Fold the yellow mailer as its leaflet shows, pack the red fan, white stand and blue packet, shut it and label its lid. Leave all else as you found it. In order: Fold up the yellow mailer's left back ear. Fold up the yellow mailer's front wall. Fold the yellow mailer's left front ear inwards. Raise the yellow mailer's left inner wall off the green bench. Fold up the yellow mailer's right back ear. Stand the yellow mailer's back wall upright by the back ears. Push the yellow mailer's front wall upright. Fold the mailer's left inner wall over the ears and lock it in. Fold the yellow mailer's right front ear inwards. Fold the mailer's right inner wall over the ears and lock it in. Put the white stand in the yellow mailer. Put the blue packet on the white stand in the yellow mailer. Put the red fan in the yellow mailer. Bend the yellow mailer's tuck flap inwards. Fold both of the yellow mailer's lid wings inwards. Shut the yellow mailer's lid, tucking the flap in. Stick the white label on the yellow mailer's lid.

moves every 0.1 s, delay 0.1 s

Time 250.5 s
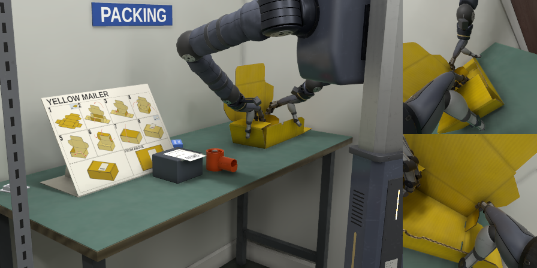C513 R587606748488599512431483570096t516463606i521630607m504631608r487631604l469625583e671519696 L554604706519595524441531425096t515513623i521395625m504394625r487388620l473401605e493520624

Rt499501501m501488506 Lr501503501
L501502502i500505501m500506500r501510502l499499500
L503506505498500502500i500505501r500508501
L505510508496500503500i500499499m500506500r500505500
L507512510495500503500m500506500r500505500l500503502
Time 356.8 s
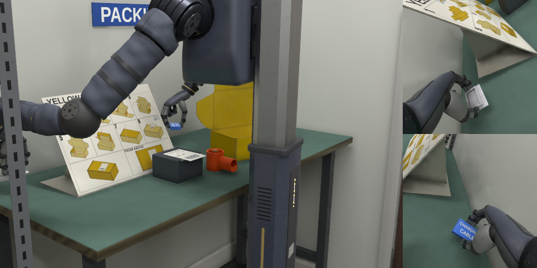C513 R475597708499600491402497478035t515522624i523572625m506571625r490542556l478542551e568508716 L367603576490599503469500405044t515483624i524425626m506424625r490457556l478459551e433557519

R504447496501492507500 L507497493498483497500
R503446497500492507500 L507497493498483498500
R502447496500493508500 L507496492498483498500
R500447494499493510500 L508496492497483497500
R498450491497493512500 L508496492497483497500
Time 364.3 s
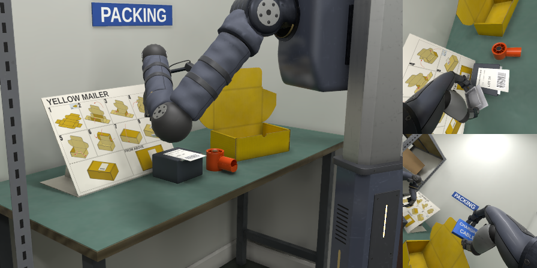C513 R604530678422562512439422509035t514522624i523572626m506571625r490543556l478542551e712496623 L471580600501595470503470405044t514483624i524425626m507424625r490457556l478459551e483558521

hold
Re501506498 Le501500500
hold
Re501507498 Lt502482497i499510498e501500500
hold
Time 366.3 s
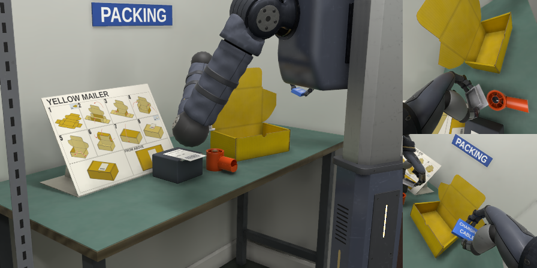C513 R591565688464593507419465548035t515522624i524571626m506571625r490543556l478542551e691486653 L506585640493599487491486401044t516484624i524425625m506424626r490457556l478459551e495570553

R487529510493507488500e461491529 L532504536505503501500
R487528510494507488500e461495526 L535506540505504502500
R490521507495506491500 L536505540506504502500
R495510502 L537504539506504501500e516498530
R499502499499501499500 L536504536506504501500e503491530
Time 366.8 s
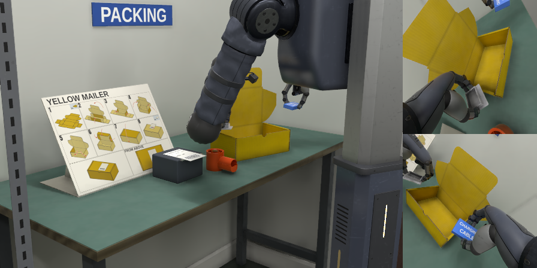C513 R586578692483598499421486559035t516522624i523572626m506571625r490543556l478542551e674483665 L526588662489599497484495401044t516484624i524425625m506424626r490457556l478459551e505570570

L528503529505503501500e494488525
L518502521503502501500e494490518
L508502510502501500500t500482497m500508498e497495509
hold
hold
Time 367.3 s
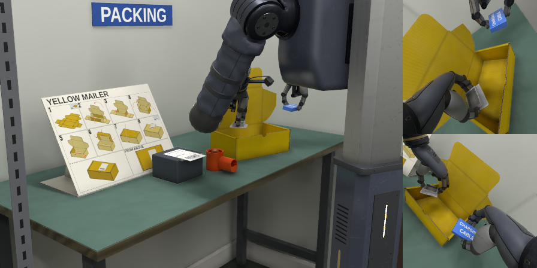C513 R586578692483598499421487559035t516522624i523572626m506571625r490543556l478542551e673483665 L535589672488599502481500402044t515484624i524425625m506424626r490457556l478459551e503566579

L500499499
L500503500
Rt500518496i500491498m500492498 L498515502
L498529503
R500500500 L498538502
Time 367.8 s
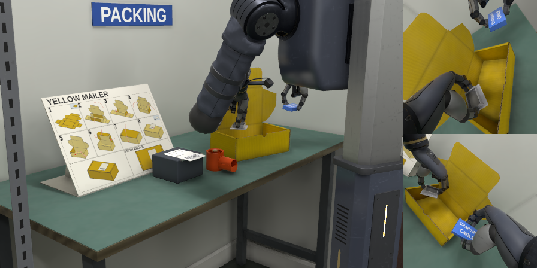C513 R586578692483598499421487559035t515522624i523571625m506571625r490543556l478542551e674483665 L534594673488599502481500402044t515484624i524425625m506424626r490457556l478459551e504567577

L500541500
L500536499
L500530500
L500522500
L500515500
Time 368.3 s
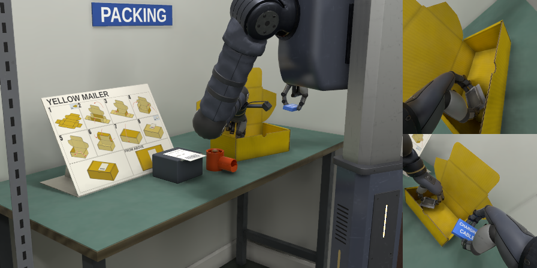C513 R586578692483598499421487559035t515522624i524571625m507571625r490543556l478542551e674483665 L534614673488599502481500402044t515484624i524425625m506424626r490457556l478459551e507570573

L500507500
hold
Rt503518496 L500500499
hold
Lt501487498i500506499m500506498
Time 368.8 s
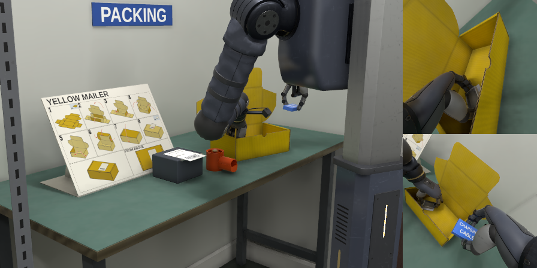C513 R586578692483598499421487559035t515522624i524571625m506571625r490543556l478542551e674483665 L534616673488599503481500402044t515484624i524425625m506424626r490457556l478459551e507570573

Lt500496500i500502500m500502500
Lt500501500i500499500m500499500
Lt500502500i500498500m500498500
Lt500503500i500497500m500497500
Lt500504500i500496500m500495500
Lt500504500i500495500m500494500r500500503l501502503
Li500496500m500496500r500502506l500502505
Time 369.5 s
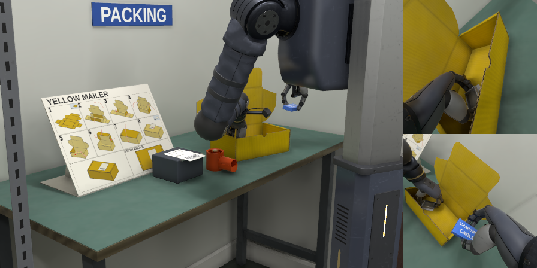C513 R586578692483598499421487559035t516522624i524571625m506571625r490543556l478542551e674483665 L534616673488599503481500402054t515488624i524420625m506419626r490457556l478459551e507570573

Lr500504505l500501504
Lr500502505l500500502
Lr500501504l501500502
Lr500499503
L500497500r500500502l500500502
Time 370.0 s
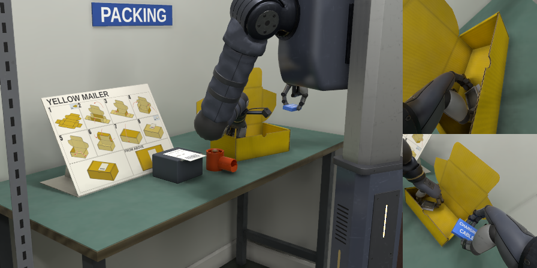C513 R586578692483598499421487559035t516522624i524571625m506571625r490543556l478542551e674483665 L534616673488599503481500402058t515490624i524417625m506416626r490460564l479461557e507570573

L500487500l500500502
R497500499 L500475500r500500501
R487503496500501499500e493507505 L500465500
R475506491499502498500e484513510 L500460500
R463508486499502497500e475519514 L499459499
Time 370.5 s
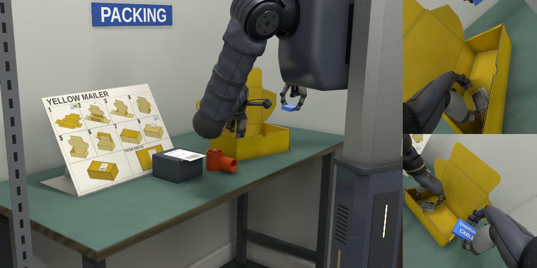C513 R581580690484599499421488561035t516522624i524571625m506571625r490543556l478542551e670485667 L534601673488599503481501402058t515490624i524417625m506416626r490460566l478461559e505569575

R455509484499501497500e469525515 L496462495499501499500
R452510483498502497500e461523515 L489473481499505498500
R452510482498502497500e453515514 L482485467498509498500
R451509482499502497500e449511511 L477494458498511497500e467494464
R452510482499502498500e447512507 L476499456499512496500
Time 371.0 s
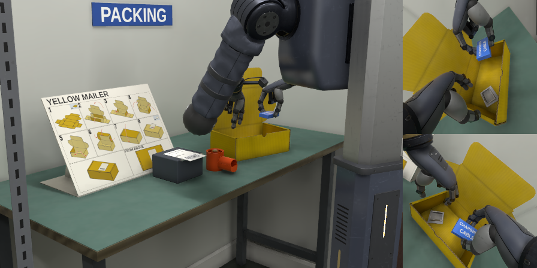C513 R556585681490599496423495564035t516522624i524571625m506571625r490543556l478542551e647495674 L528589661491600502470500405058t515490624i524417625m506416626r490460566l478461559e494565567

R453511482498502498500e447511503 L476501455498512496500
R456508485498502498500e451506500 L476500457498511496500
R466507487499501498500 L477501457498511496500
R476505491500501498500 L478501459498511497500
R488502496 L483500467499509498500
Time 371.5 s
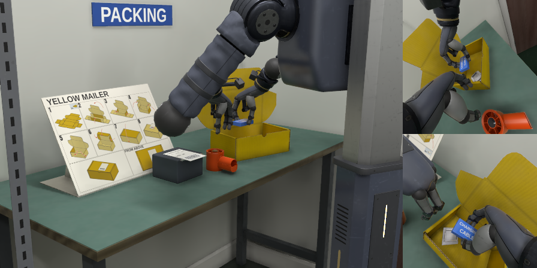C513 R536590674494600493424500566035t516522624i524571625m506571625r490543556l478542551e624499674 L516589639498600501452500412058t515490624i524417625m506416626r490460566l478461559e478559544

R497500499 L489500478499506498500
L495500490
hold
L500500500
hold
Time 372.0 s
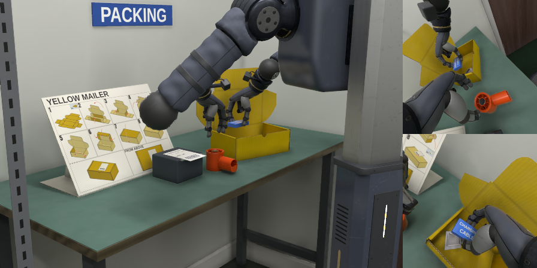C513 R534590673494600494425500566035t516522624i524571625m506571625r490543556l478542551e623499674 L512589631500600500445500416058t515490624i524417625m506416626r490460566l478461559e474555537

R500502499 L500502500t500505500i500495500m500495500
R501510500 L500508500t500510500i500490500m500490500
R501519501 L501515500500501500500
R501526501 L501523500
R500530500e497521497 L501527500500501500500
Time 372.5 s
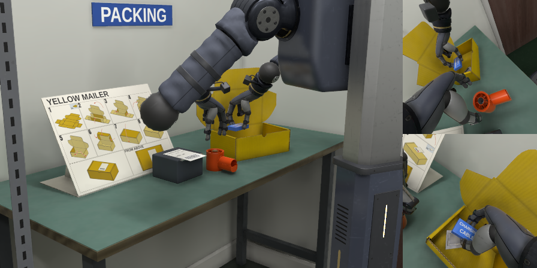C513 R534596673494600494425500566035t516522624i524571625m506571625r490543556l478542551e622505674 L512594631500600500445500417077t515499624i524408625m506407626r490460566l478461559e476556536

R500530499e495521496 L501527500
R500527499e497519496 L500525500
R501521500 L500521500
R500515500 L500516500
R500511500 L500513500
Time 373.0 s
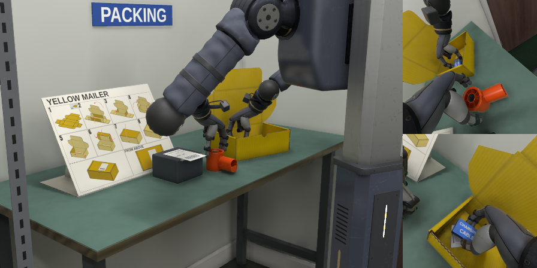C513 R534610673495600494425500566035t516522624i524571625m506571625r490543556l478542551e620515672 L512607631500600500444500417078t515500624i524407625m506406626r490460566l478461559e479558535

R500509500 L500510500
R500505500 L500505500
hold
hold
hold
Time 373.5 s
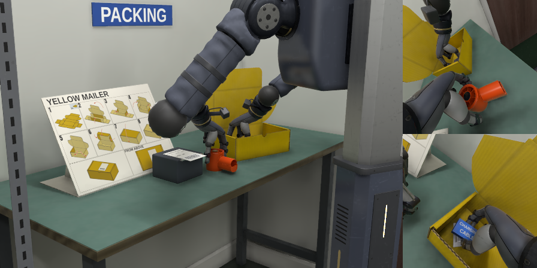C513 R534613673494600494425500566035t516522624i524571625m506571625r490543556l478542551e620517671 L512610631500600500444500417078t515500624i524407625m506406626r490460566l478461559e480559535

Rt501513498i499494499m500495499 Lt500495500i500505500m500505500
Rt500504500i500498500m500498500 Lt500488500i500512500m500511500
Rt500499500i500501500m500501500 Lt500488500i500512500m500511500
Rt500498500i500502500m500502500 Lt500489500i500512500m500512500
Rt500497500i500503500m500503500 Lt500491500i500505500m500506500
Rt500496500i500504500m500505500 Lt500499500i499500500m500501499
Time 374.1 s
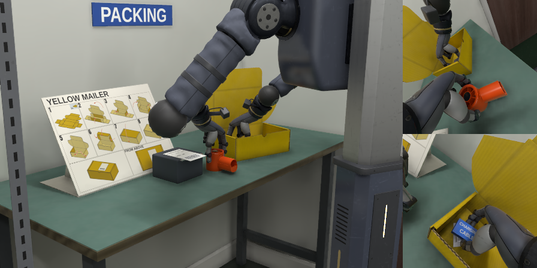C513 R534613673494600494425500566040t516519625i524574626m507573626r490543556l478542551e620517671 L512610631500600500444500417055t515490625i524420626m506419626r490460566l478461559e480559535

Rt500495500i500506500m500508500r500500503l500499501 Lt501492500i499502500m500502499r500500499
Rm500507500r500499504l501498505 Lt501485498i499507499m500506498r500500497l501500497
Rm499505500r500498507l500498504 Lt501482498i499509499m500508498
Rm499500500l501499506 Lm500509498r500500497
Rr500500503 Lt501482498i499511499m500510498r500500497l501500498
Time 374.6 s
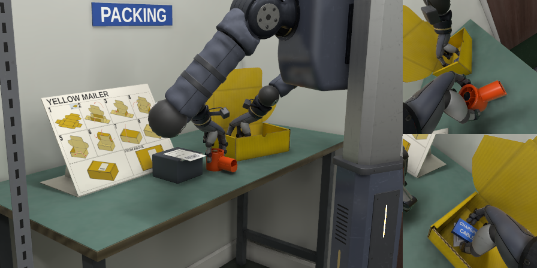C513 R534613673494600494425500566052t515514625i524580626m506581626r490541563l478540557e620517671 L512610631500600500444500417053t515488624i524420625m506419625r490460563l479461556e480559535

Rm500498500r500500502l501499504 Ll500499498
R500497500r500500502l500500502 Li499510499r500500497l500500498
R500486500l500500501 Ll500500498
R500474500r500499501e503478505 Lr500499497l500499498
R500464501e503470506
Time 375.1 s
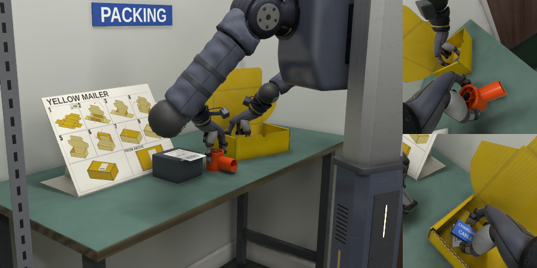C513 R534607673494600494425500566051t516514625i524580626m506580626r490541566l478539559e621513672 L512610631500600500444500417053t515488625i524420625m506420625r490460559l479460553e480559535

R502460501e507468506
R509461504500497501500e517468506 Lr500499498l500499499
R517467509501493502500e525472505 L500498500
R530480517503489503500e537480504 L500491500
R540492522503486504500e547489502 L501482500r499499499l500500499
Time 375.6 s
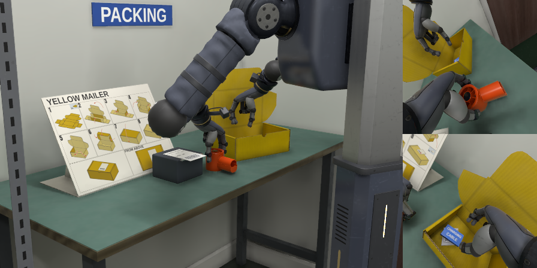C513 R542589677492600496419496558051t516514625i524580626m506580626r490540566l479539559e632498675 L512609631500600500444500417053t515488625i524420626m507420625r490458556l478458551e480559535

R544496524504484505500e549491498 L501471500e496496501
R544497524504484506500e545489495 L500464500e491492504
R544497523504484505500e539489494 L500461500e488490506
R543496524504484505500 L500462500e490491507
R543496524504484505500 L500470500
